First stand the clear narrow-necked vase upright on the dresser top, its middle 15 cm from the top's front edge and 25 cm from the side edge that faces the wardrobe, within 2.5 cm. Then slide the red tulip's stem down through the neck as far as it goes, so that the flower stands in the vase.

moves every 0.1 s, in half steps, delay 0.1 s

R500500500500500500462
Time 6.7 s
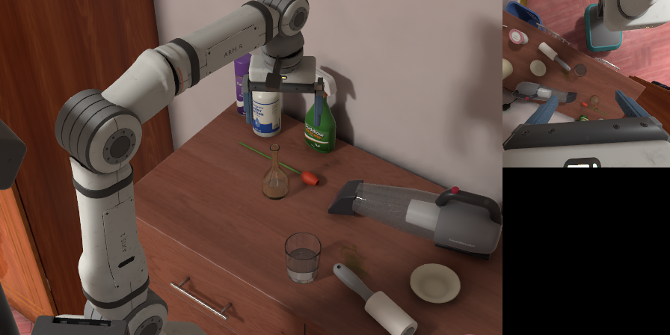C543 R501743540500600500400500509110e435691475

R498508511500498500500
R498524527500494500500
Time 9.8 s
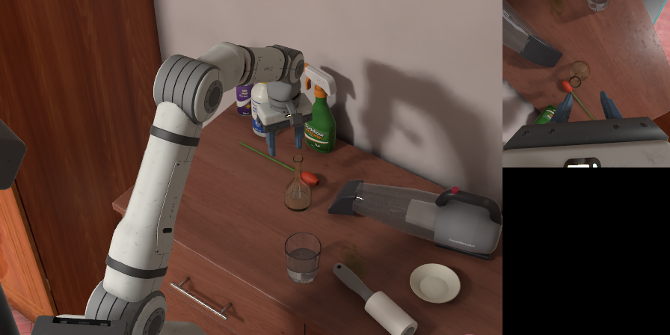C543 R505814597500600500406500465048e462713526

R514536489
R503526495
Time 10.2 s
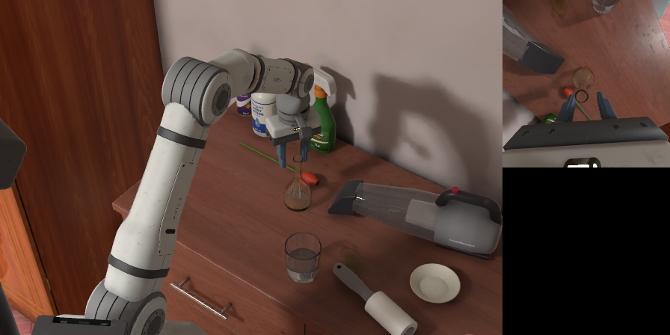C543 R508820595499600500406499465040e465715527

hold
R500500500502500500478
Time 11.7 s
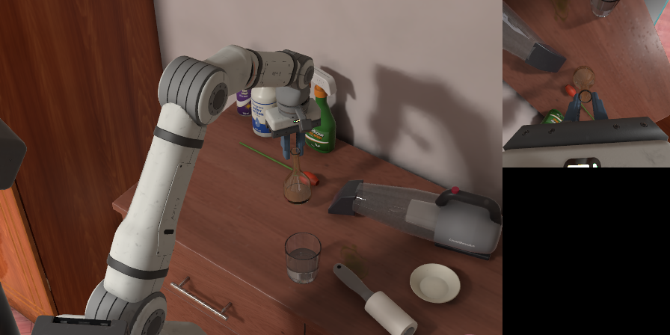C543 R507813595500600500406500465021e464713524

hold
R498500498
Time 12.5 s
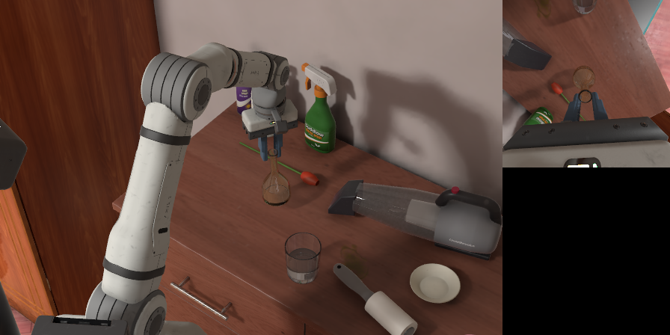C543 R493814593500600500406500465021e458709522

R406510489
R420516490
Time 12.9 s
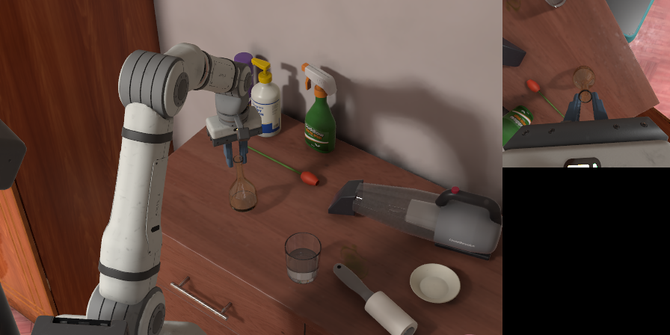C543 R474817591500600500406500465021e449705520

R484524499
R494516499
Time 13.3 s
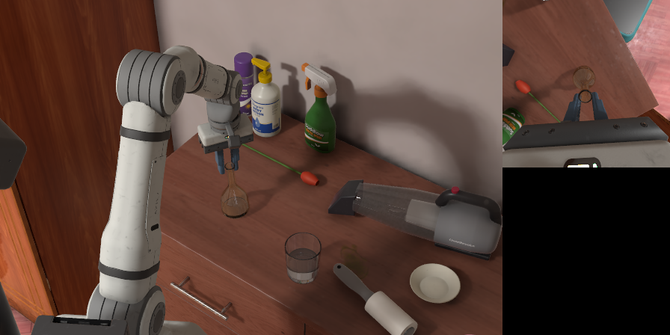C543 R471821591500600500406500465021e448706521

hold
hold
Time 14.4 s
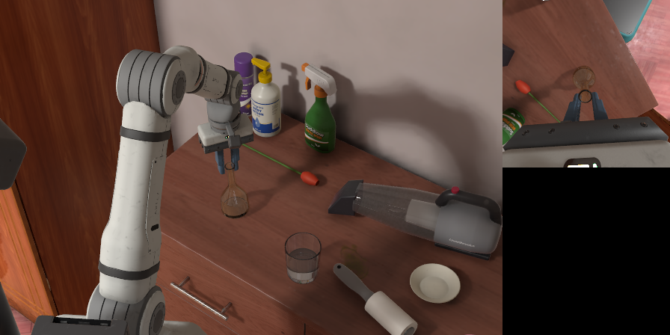C543 R471821591499600500406500465021e448706521

hold
hold
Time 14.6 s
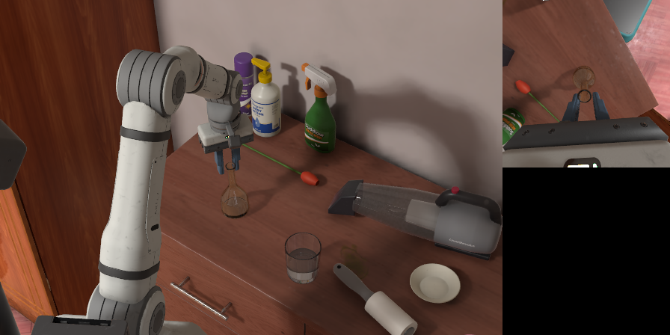C543 R471821591499600500406500465029e448706521

hold
R500494498500500500518
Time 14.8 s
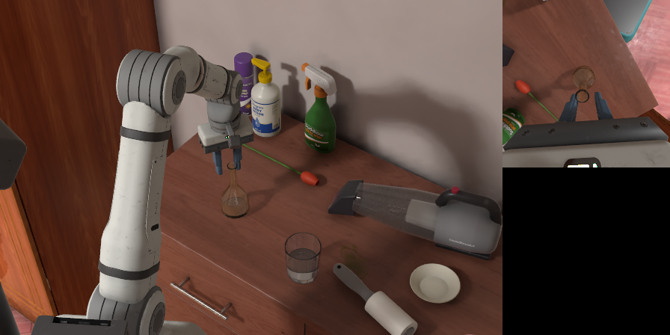C543 R471821591499600500406500465032e448706521

R502476500
R509456502502498500500
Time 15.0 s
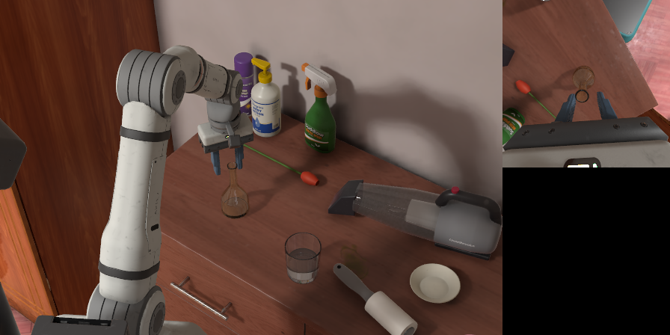C543 R471820591499600500406499465045e448706521

R532444514504492501500
R557446527508486500500
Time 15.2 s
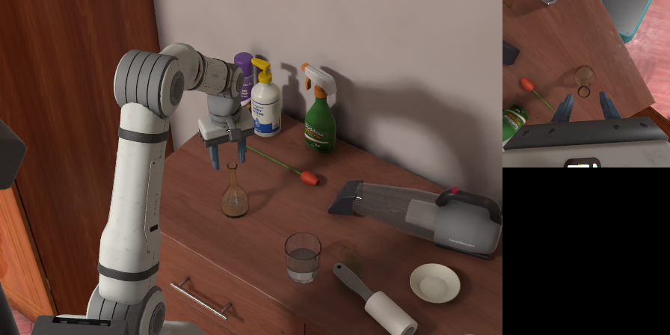C543 R472815592499600501407500464050e447704519

R582468540511482502500
R593494544511480502500
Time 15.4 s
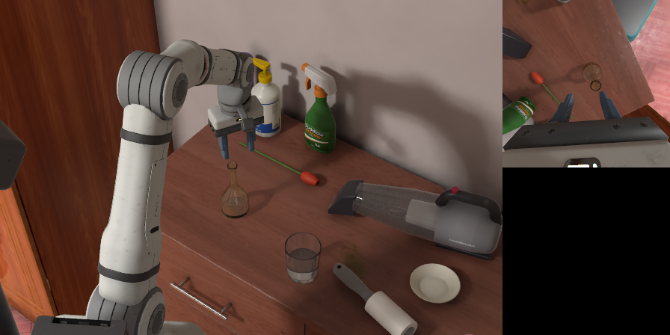C543 R479809595499600504409501458050e449704518

R598514547511480504500
R596524547513480501500
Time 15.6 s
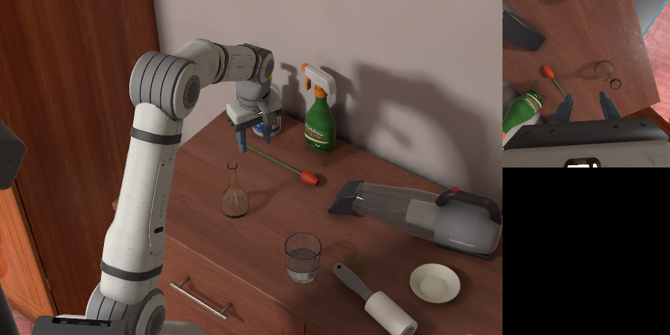C543 R489809599497600508412501452050e454707520

R591536544515478501500
R582550542515478501500
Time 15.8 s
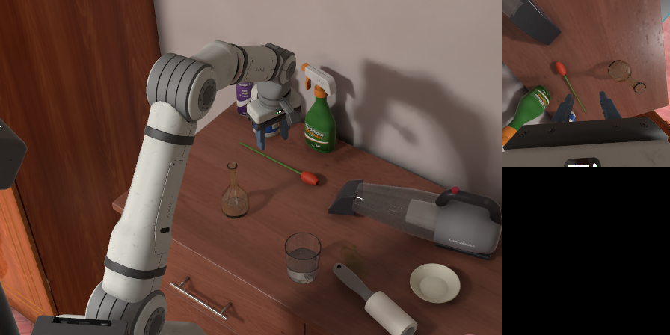C543 R499812604496599512416503446050e460711524

R565572535513480501500
R547586531513480501500
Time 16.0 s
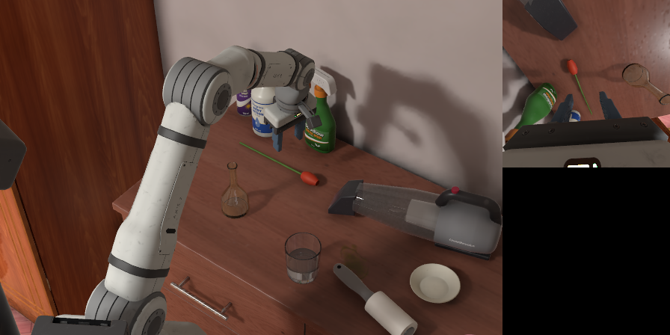C543 R507818608494598516421505440050e466716528

R525590521513480501500
R509584512513484501500
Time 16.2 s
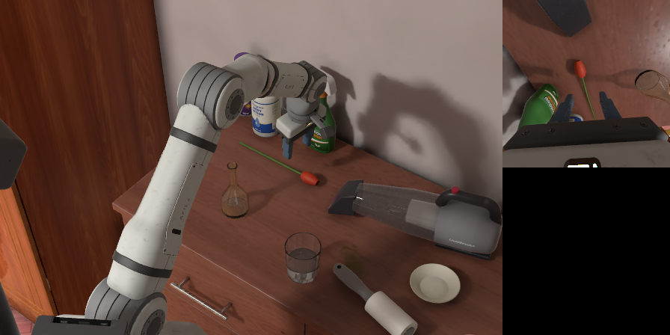C543 R511827611492598520425507434050e471722532

R499570506508488500500
R496552503506490501500
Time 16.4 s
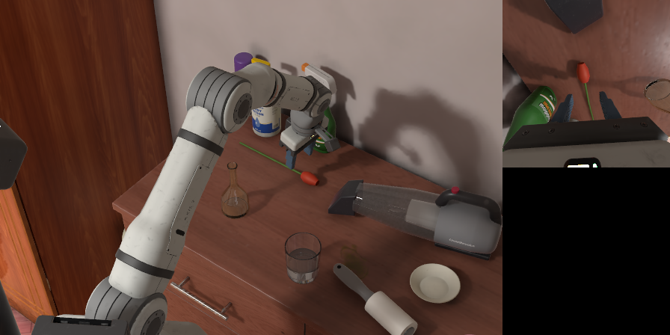C543 R511836613490597523429509430050e474726535

R498526502
R500508500
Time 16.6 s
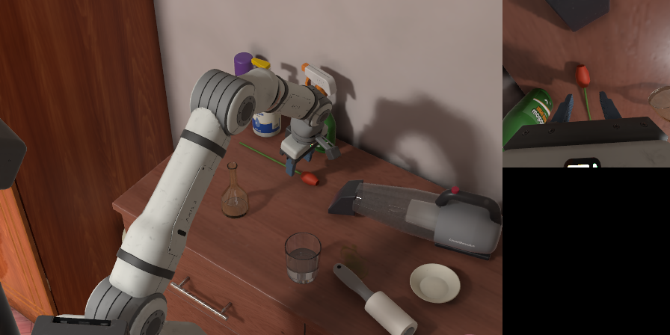C543 R511841613489596524431510428050e475729536

hold
hold
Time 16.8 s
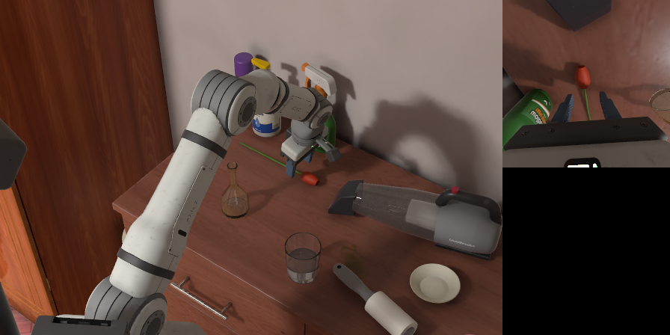C543 R511841613489596525431510428050e476730537

R495516507500500500463
R493530516
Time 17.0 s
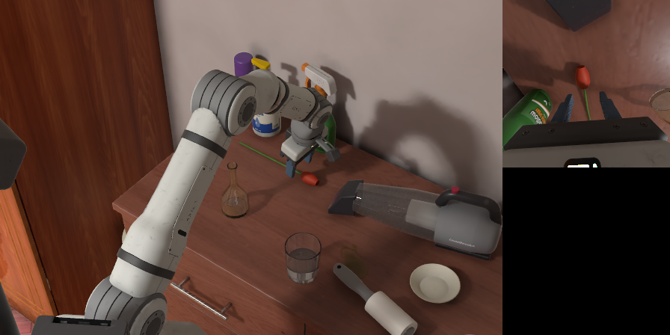C543 R511841613489596525431510428050e476730537

R492540518
R493536516
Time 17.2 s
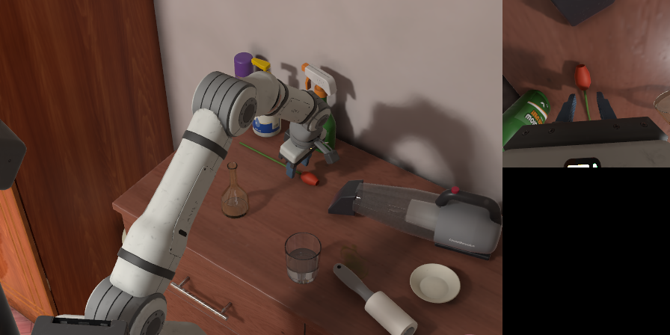C543 R510845615489596524431510428035e476732538

R496526509
R497516505
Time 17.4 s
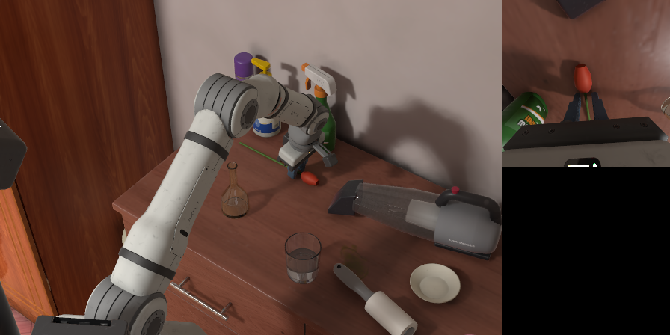C543 R510848616489596524431510428017e476734540

hold
R498506500500500500494
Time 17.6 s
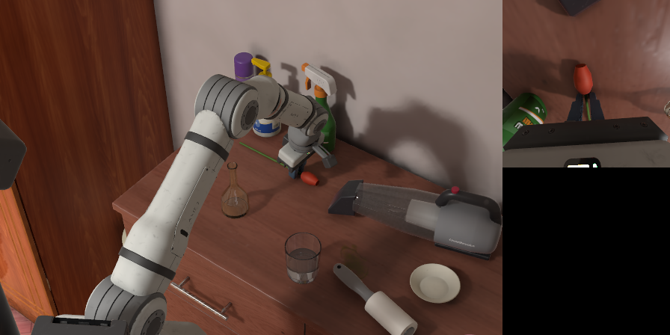C543 R510849617489596525431511428013e476735541

hold
hold
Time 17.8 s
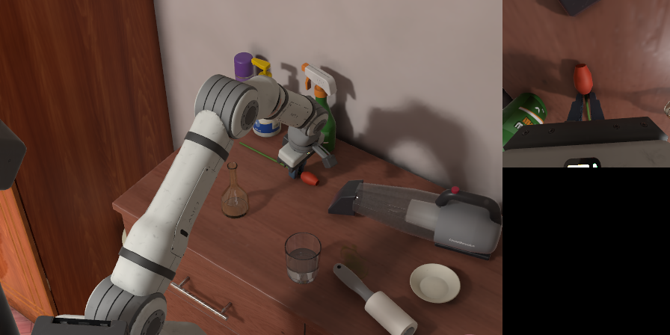C543 R510849617489596524431510428010e476735541

hold
hold
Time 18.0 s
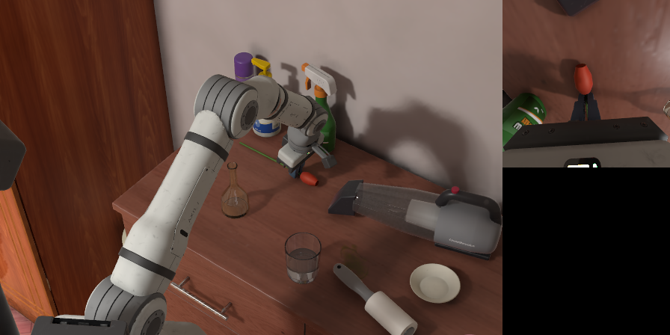C543 R509849617489596524431510428004e476736541

hold
R498482502502498498500
R496458501501496496500
R489430496499490486500
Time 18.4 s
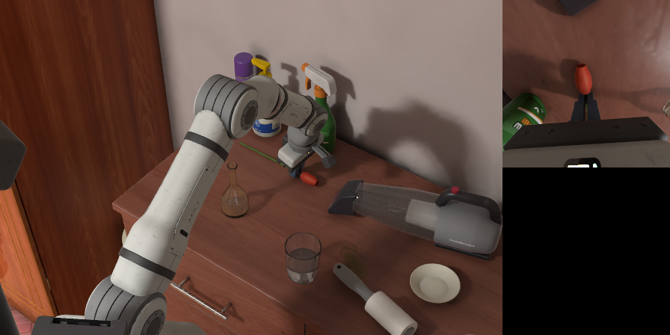C543 R509848617489596524432510428004e476735541

R481416490495486477500
R471412488494480471500
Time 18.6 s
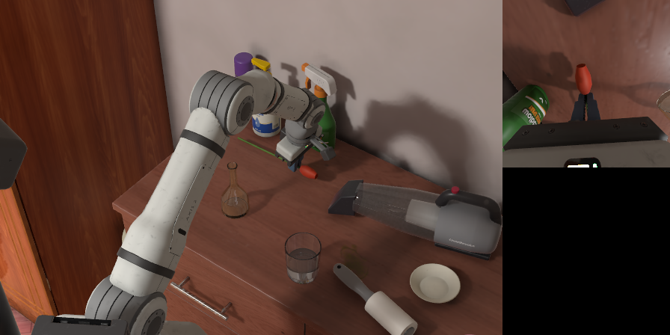C543 R509842616492597524434513426004e473730539

R464416485493478469500
R457420482493478469500
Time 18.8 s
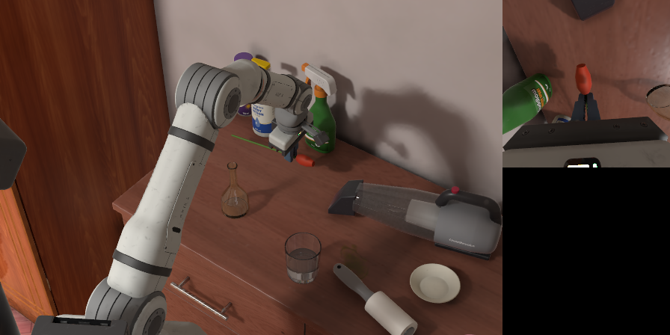C543 R506833615501598522441518421004e468724536

R451424482495478466500
R447428483495478466500
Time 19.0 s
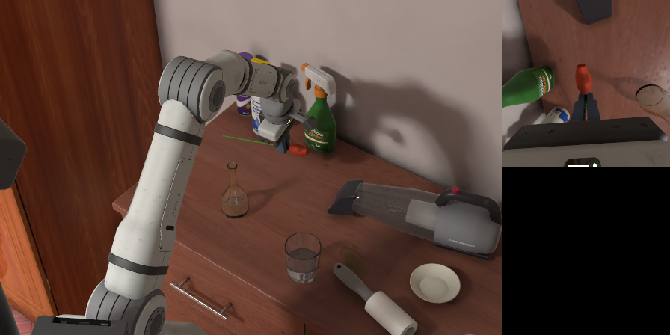C543 R502825613510597520449522417004e461717532

R445432481493478469500
R443438481493478469500
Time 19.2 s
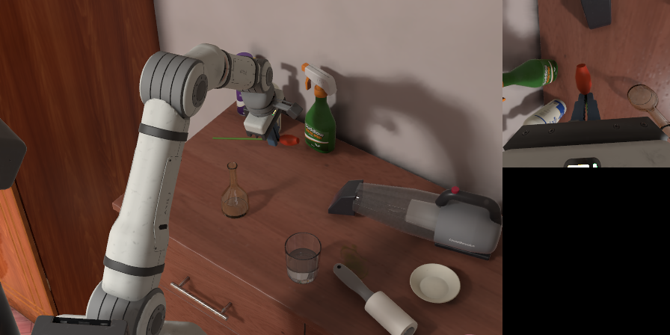C543 R496817611521596520459527413004e454711528

R443446479493478467500
R443452481493478467500
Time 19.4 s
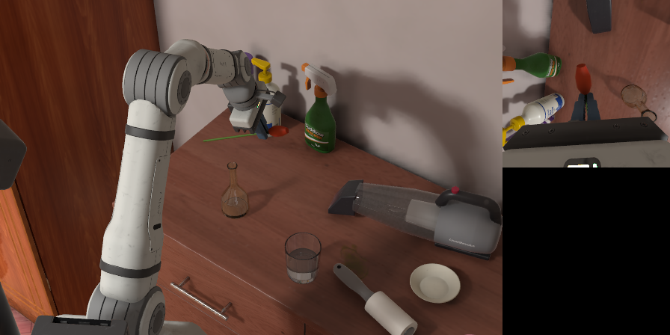C543 R490811610530594519469529409004e448707523

R445458483493478469500
R450466484493478469500
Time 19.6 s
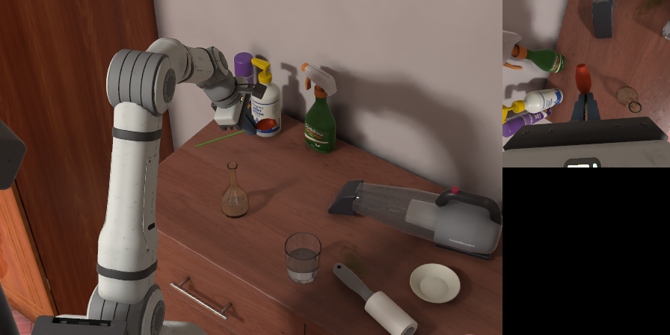C543 R484806607539590520480530407004e443704519

R456474485493480469500
R463484489493480469500
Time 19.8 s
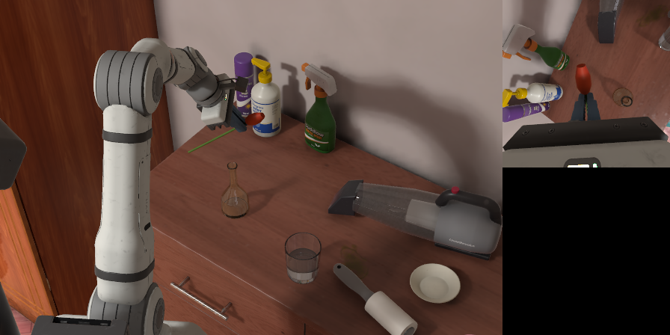C543 R479802606547585521490529405004e439702516

R472492492494482471500
R480500494495484477500
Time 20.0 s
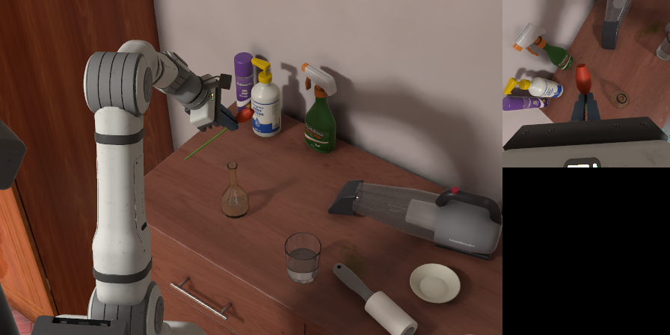C543 R475800605555580523500528404004e435701515

R489502496496488482500
hold
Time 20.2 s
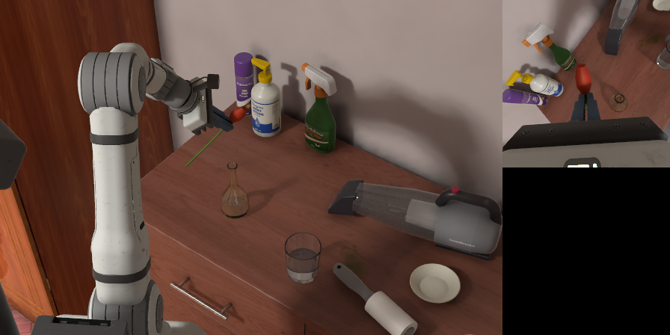C543 R473800604561575525508526404004e433701515

R498502500
hold
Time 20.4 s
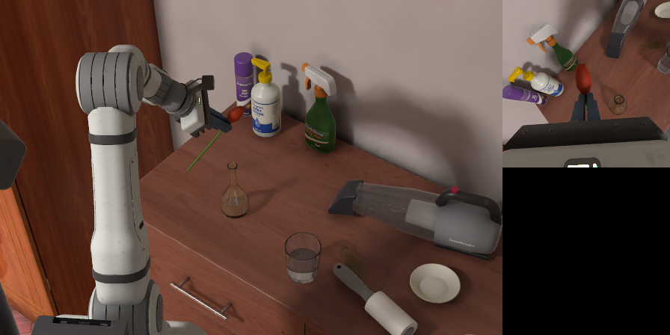C543 R472800604563573526512524404004e433701515

hold
R497472496500496492500
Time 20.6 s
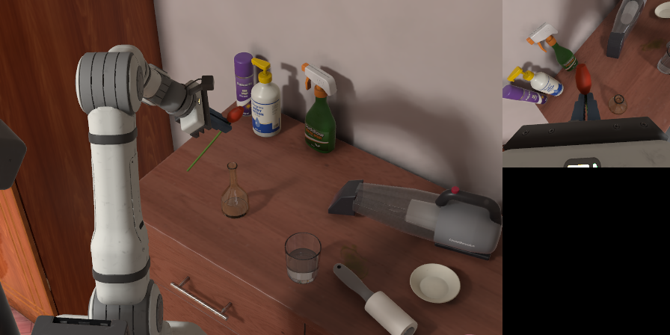C543 R472800604563573526512524404004e433701515

R493442495501490484500
R488412490501486473500
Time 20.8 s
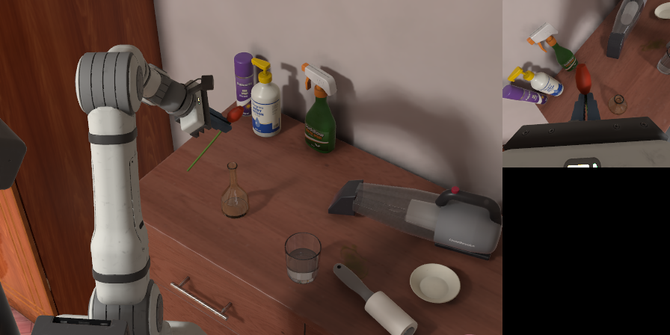C543 R472799604564572527513524404004e432700514

R489400486499484467500
R492398481501484465500
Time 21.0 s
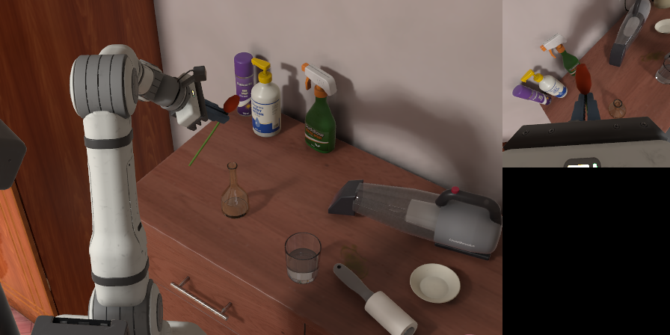C543 R471790603569566530520523405004e431698509

R497404474501484465500
R505420466501484465500
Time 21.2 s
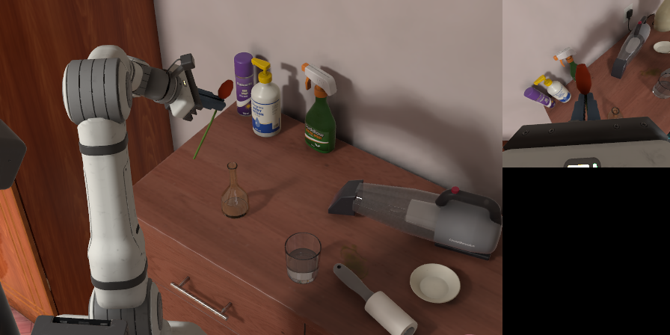C543 R470780601575557534528520406004e430696503

R512438461501482465500
R517462455501484467500
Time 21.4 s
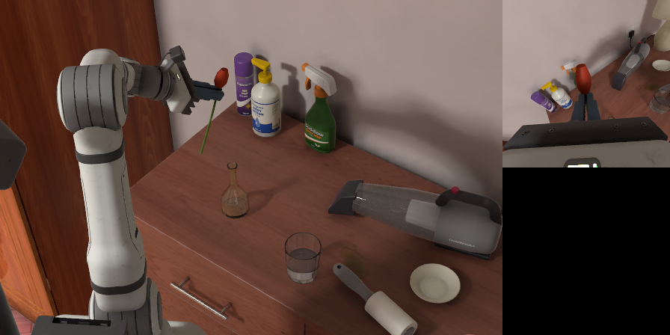C543 R470771598579548539535516408004e429694496

R518482457502486471500
R515496466501490477500
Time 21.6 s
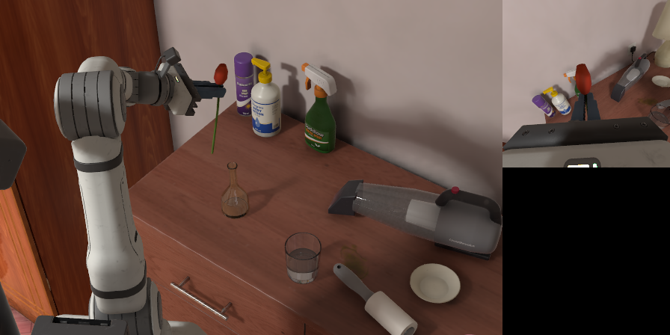C543 R472766593582538544543512410004e430692490

R511500475501492484500
R505502485500496490500
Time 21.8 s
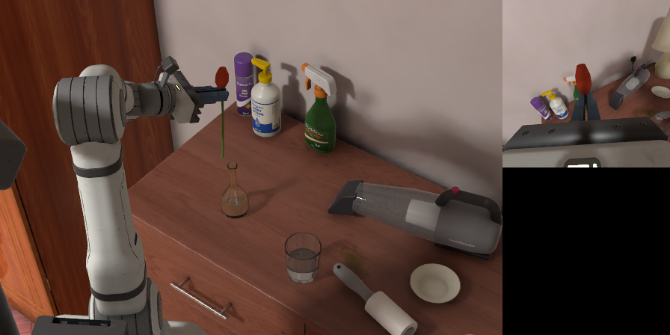C543 R473766589583530548547509412004e430692488

hold
hold
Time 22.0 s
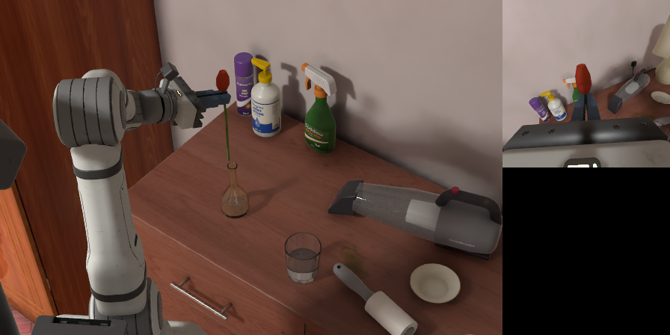C543 R474766587583527549549507413004e430692487

hold
R500508502500500498500
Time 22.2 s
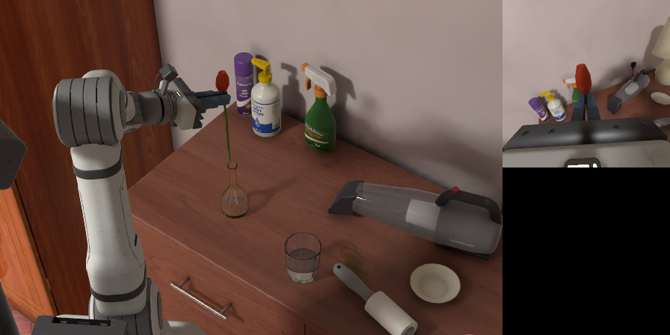C543 R474766587583526549549506413004e430692487

R501514504
R501522504500500498500
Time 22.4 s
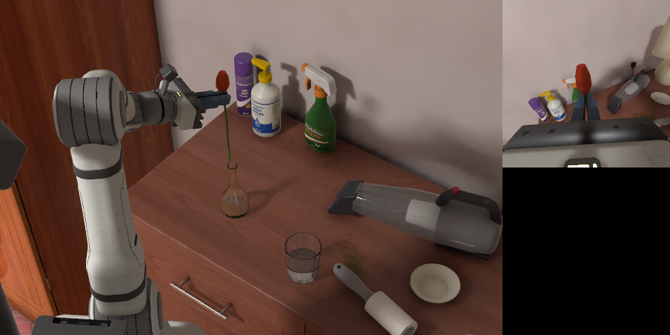C543 R474766587583526549549506413004e430692487

R500522500
R500528498
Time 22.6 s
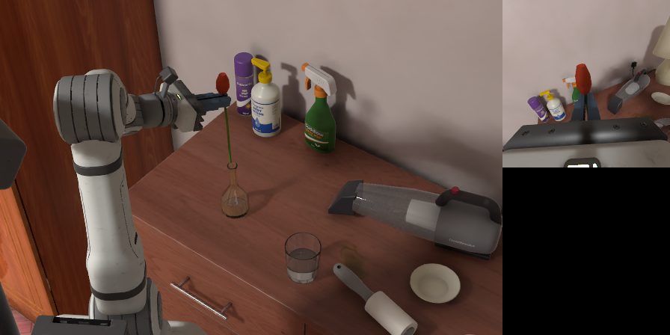C543 R474768588583526549549506413004e430692490

R500532500
R500544500
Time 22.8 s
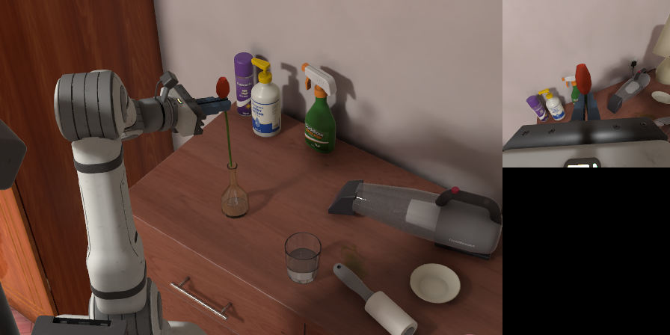C543 R474771588583525549549506413004e430693492

R500552498
R500562498
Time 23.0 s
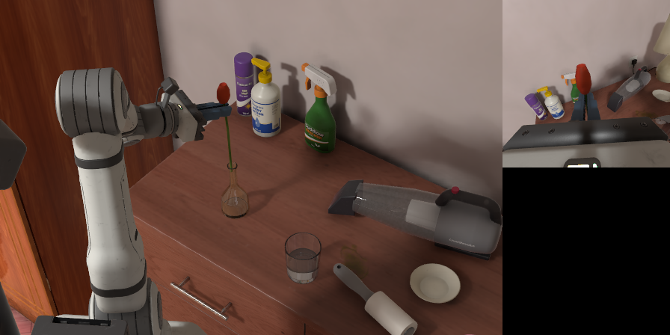C543 R474775588583525549549506413004e429694495

R500568500
R500572498
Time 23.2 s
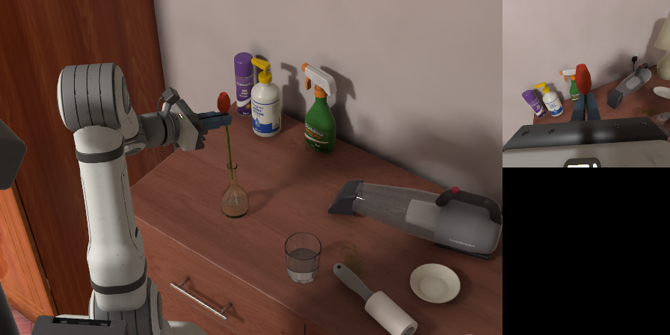C543 R474781588583525549549506413004e429695500

R500570498
R500562498
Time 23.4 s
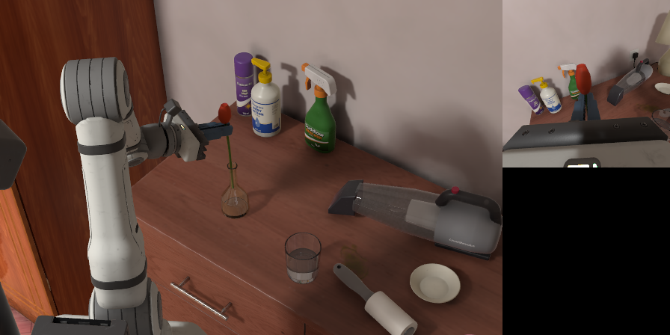C543 R474789588583525549549506413004e429697507

R500552498
R500538500
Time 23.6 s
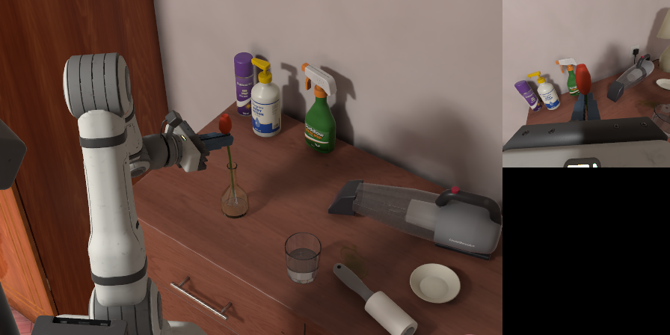C543 R474795588583525549549506413004e428700513

R500528500
R500518500
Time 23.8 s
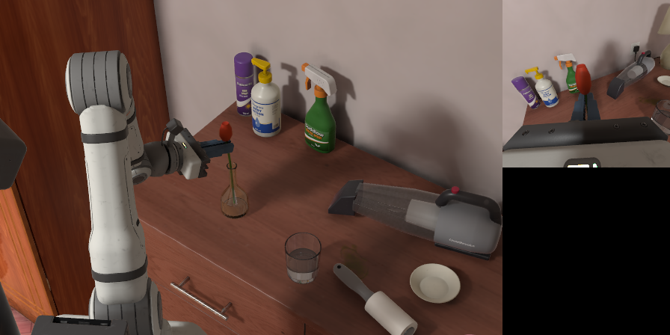C543 R474800588583525549549506413004e428702517

R500510500
hold
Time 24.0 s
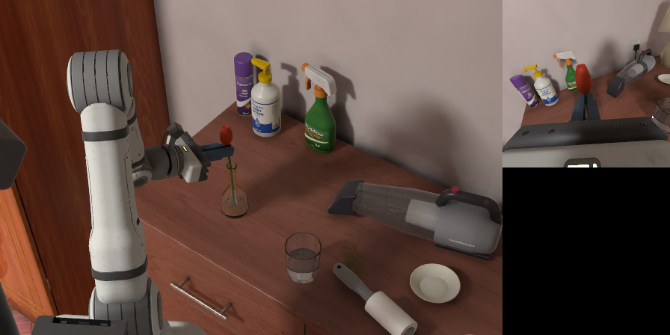C543 R474802588583525549549506413004e428703520

hold
hold
